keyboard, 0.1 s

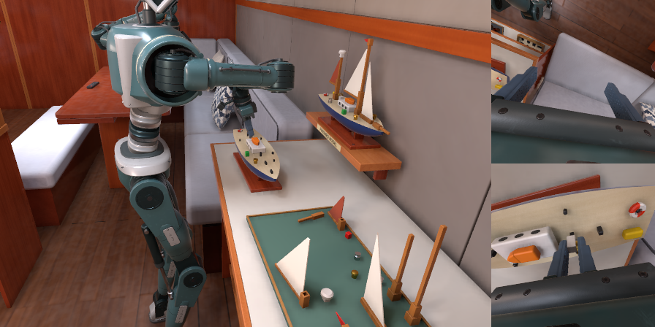R 31 497 1291, 26 96 6, -23 0 97, 16. L -315 269 1591, 1 100 -1, -36 1 93, 110. Base. Camera 629, 1 44 90, 100 -2 0

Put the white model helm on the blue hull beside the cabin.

R> f2 x16
